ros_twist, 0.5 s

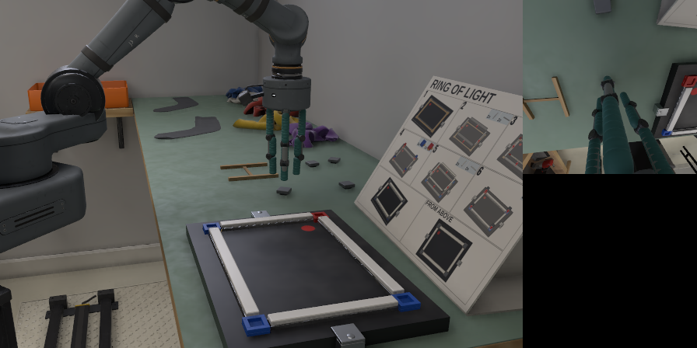R 524 -267 57, -1 0 -100, -7 -100 0, 44. Base. Camera -425 -749 381, 83 47 -30, 50 -87 0

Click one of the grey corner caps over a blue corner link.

twist: {linear: {x: 0.011, y: 0.004, z: -0.026}, angular: {x: 0.00, y: 0.00, z: 0.00}}
gripper: {position: 0.044}
cmd_vel: {linear: {x: 0.000, y: 0.000}, angular: {z: 0.000}}
